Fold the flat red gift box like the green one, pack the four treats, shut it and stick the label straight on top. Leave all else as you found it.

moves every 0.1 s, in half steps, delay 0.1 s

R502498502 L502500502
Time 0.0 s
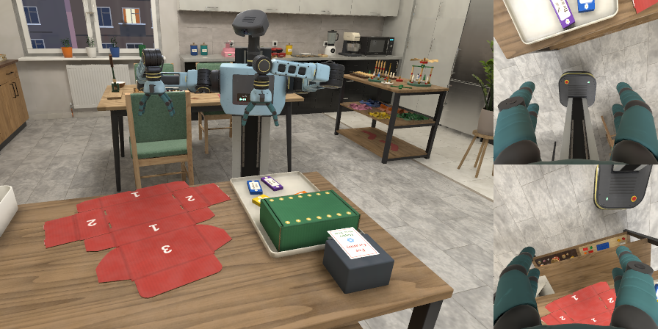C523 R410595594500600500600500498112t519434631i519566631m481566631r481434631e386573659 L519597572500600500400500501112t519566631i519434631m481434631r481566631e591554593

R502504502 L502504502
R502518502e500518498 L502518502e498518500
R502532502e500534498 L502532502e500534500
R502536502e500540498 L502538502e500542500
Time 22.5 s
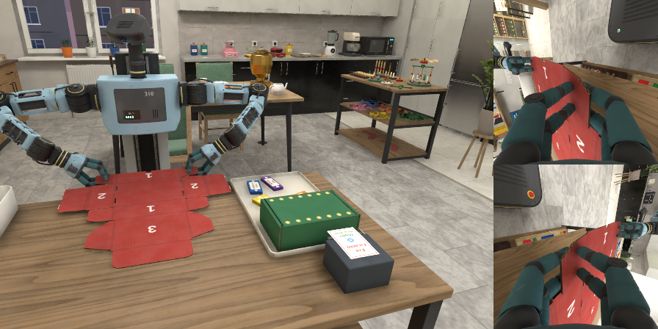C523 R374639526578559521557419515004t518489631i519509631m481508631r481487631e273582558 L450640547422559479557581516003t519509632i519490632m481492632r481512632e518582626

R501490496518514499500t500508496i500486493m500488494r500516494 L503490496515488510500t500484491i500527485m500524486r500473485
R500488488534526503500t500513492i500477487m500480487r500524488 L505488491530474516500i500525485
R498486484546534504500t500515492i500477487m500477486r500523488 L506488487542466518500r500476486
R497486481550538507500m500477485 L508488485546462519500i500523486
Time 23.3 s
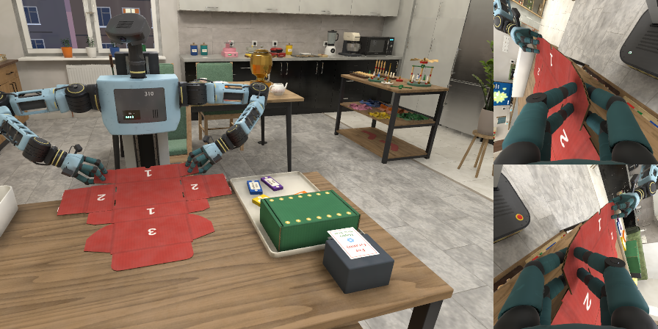C523 R374635522582553520557426463000t518490630i519504629m481508631r481493630e273582558 L451636543419554475530573561000t519509630i519496629m481491632r481506630e518581625

R494496483552540517500 L510496489553460511500i500517491m500528482r500481488
R494498485552538517500i500485492 L510498489553460511500
R495500489552538517500 L507500491553462511500
R495502491552538519500 L507500491553462509500i500516492m500528482
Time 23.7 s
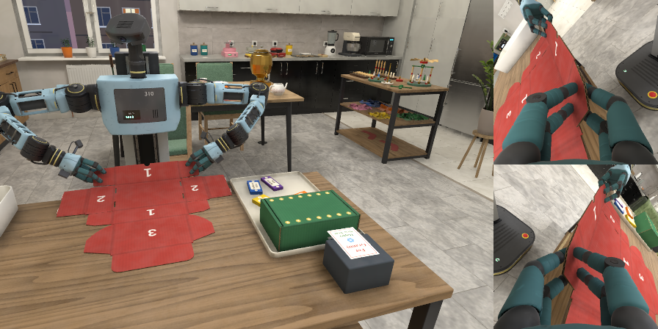C523 R374635520582555519552445435000t518490630i519503628m481508631r481493630e273582557 L452635541420555475512555583000t519509630i519496628m481491632r481506630e519581624

R493502491552536519500i500486493m500473483 L507500493555462510500
R493500491552534521500 L507500493555464508500i500515493
R495500491553534524500 L505500493557466508500
R497500492553532526500 L505500493558468506500
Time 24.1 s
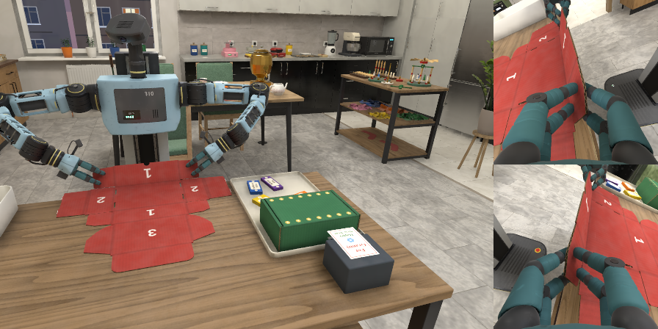C523 R373635518580557520538478410000t518490630i519503628m481507631r481492630e274583555 L453635539421557477488521597000t519510630i519497628m481491631r481506630e519581621

R497500492553530526500 L503500492558468504500
R497500494553530526500t501516492i500487494m500475484r500519489e512500473 L503500492560470504500e503486466
R497500492553528528500 L503500490560472504500e501484462
R499500492552526530500 L503500490560474502500i500514493e498484455
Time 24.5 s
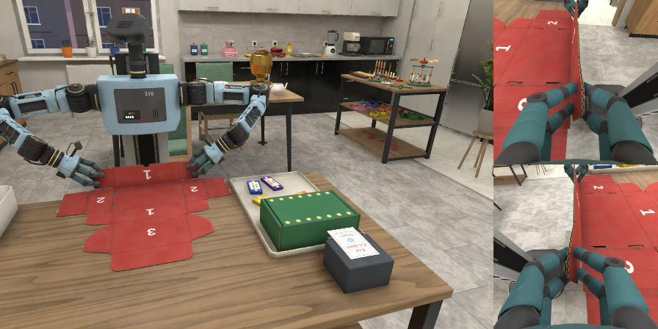C523 R373635516576560525522513403000t518490630i519503628m481506630r481492630e276584551 L453635538422560484470486594000t519509630i519496629m481492631r481506630e519579615

R501502490554524530500 L502500488561474500500
R501502490554522530500 L502500488563476501500
R501502490552520530500 L502500488563478501500
R504500488552520532500 L500502488561480500500
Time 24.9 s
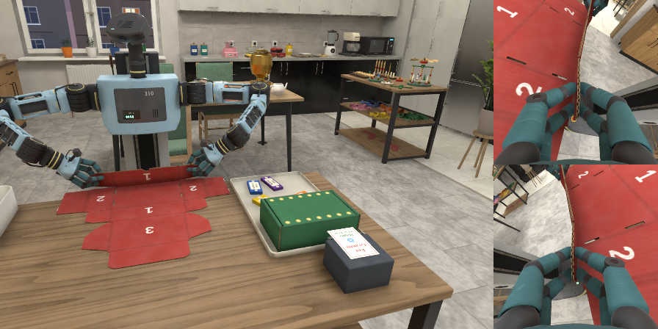C523 R374635515571562534506543410000t519491629i519504629m481506630r481492630e279585546 L453635536422562493459457580000t519508630i519495629m481493631r481506631e519577609

R506500489552518534500 L500502488561482498500i500517492r500479488
R506502489552516535500 L500502488561484498500e488506440
R508502489552514535500t500514493i500484492r500520488 L500502486563486497500
R508502489548514533500 L500504486559486498500
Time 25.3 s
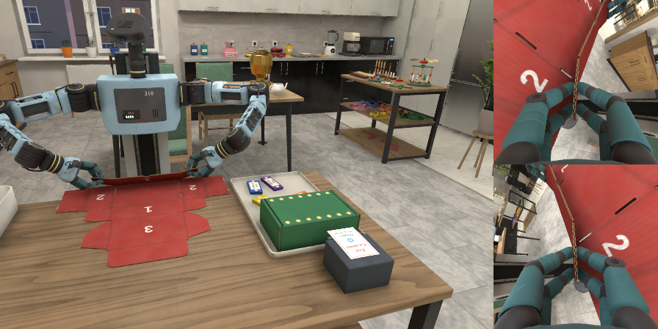C523 R374636513564561546486569429000t519492629i519505630m481506630r481492630e285586539 L454636534421561507452431554000t519507629i519494630m481493631r481506631e517577599

R505500493533510523500 L499502492541492498500
R502502498515504510500 L500502498516496498500
R497500506489494494500i500486493m500475483r500519488 L499500506488506498500e505510511
R495500509468488483500e477490521 L500500512464510499500i500515493m500527482r500480488
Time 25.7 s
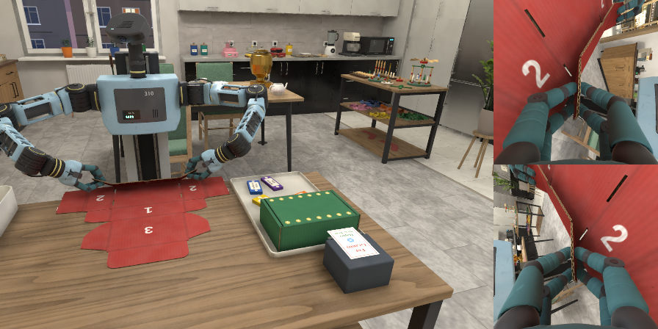C523 R375636511560558555471580447000t519491629i519504629m481506631r481493630e290587534 L454636532420558518449420531000t519509630i519496630m481493631r481506631e515577592

R494498513455484476500 L500498516450516497500
R492496515451482473500 L499494518444518496500
R492496517449480475500 L498494518442520494500i500518490r500479487
R492496515448480479500t500513494i500483492 L498496516445522492500
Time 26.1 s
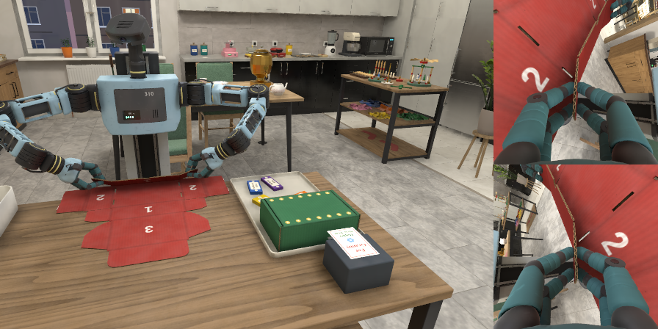C523 R374636513564562546486568428000t519492629i519506630m481505630r481492630e285586539 L454636534422562507451432554000t519507629i519494631m481493631r481507631e518579600

R494496515448478485500 L498496516447524489500
R494498513447476491500 L498496516450526483500
R496498514446472496500 L496496514453526475500
R496498514445472500500i500482490r500521488 L496496512454526471500
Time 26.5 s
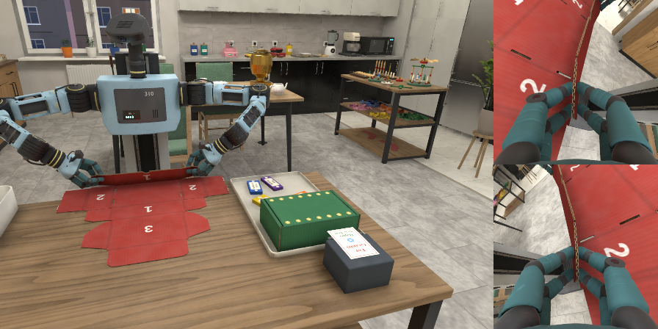C523 R374635515567567533502542409000t519493629i519506630m481505630r481492630e280585546 L453636536425567495457457580000t519506629i519493631m481494630r481507631e519579609

R496496512447470505500 L497496510456530470500t499488494i500521489r500477486
R499496508449468507500t499510495i500480489 L497498510458532468500
R502498502455462506500 L498498502462538470500
R505498497459456504500 L499498496467544475500
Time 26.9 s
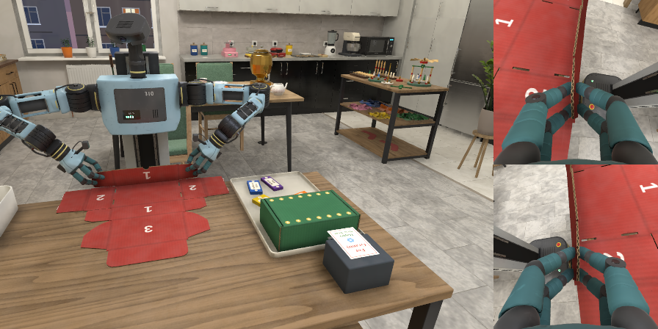C523 R373635516562576520519510402000t519494628i519507630m481505630r481491630e277583549 L453635538436576487467489594000t519505628i519493631m481494630r481508631e519579614

R510498489469450502500 L498498486474550482500
R513498482478446501500 L497498479482554487500
R517498478484442500500e542508443 L495498475487558492500e490488430
R521498479488440498500t500511496i500482491e547506440 L494498473489560494500
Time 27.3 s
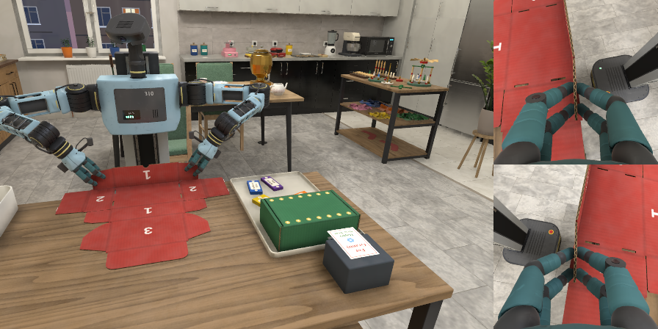C523 R374635514555580522550489414000t518493628i519506630m481505630r481491630e281584543 L453635535441580491499510599000t518506628i519493631m481494630r481508631e519578607

R525498479490440497500e553506439 L490498472490560497500
R527500482491442495500 L486498472490560499500
R528500486493442495500 L482498471490558501500
R530502488493442493500 L480498473492558503500
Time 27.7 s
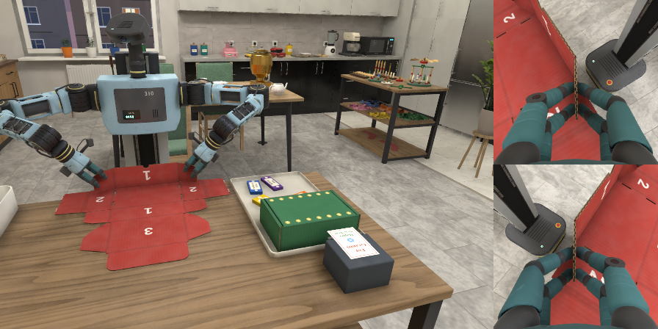C523 R377634510547581536577482439000t518492629i519506630m481504629r481491630e290585533 L452635531441581508536517592000t518507629i519493631m481495630r481508631e516577593

R534502491495440493500m500478485r500522487 L477500477492558503500
R533502495497440492500 L475498478493558505500e462502424
R535502497497440492500 L474498480493558505500e460500426
R533500498497444492500i500481490r500521488 L474498482493556505500e459502432
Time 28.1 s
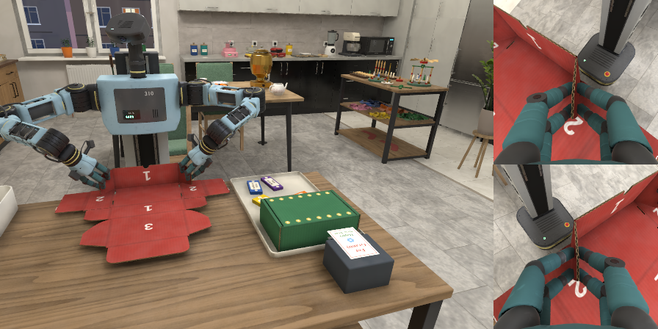C523 R382634508536580547592478467000t518493629i519506631m481505630r481492629e299587527 L450635527445580522562522575000t518507629i519494631m481494630r481507630e512578584

R524500501499462494500 L481498489495538505500e468502453
Ri500480488m500476484 L488500496497520504500t501488495
hold
R501502504500500500500 L496498501500500500500
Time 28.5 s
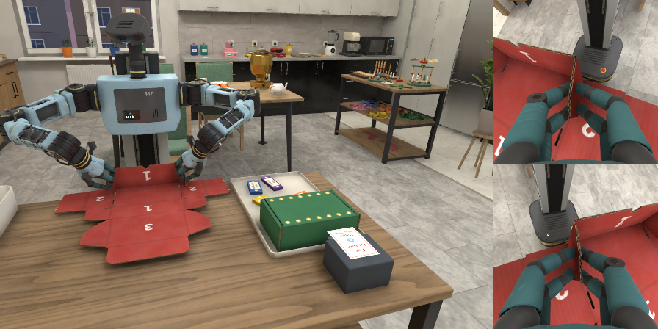C523 R386634508526580555596474492000t518494629i519507631m481506630r481492629e309588522 L447635525450580534579526555000t519506629i519493631m481494630r481507630e506578575

Lt500489495i499522487
hold
R499502504500504500500t500507497i500484492m500482489r500516492 L498500502500496500500t500492497i500517491m500520488r500482491
R493502505502516502500t500503499i500494498m500493497r500505498 L501500506502484498500t500497499i500506498m500507497r500494498
R487502508501530504500t500499500i500501500m500501500r500499500 L507500511504470499500t500501500i500499500m500499500r500501500
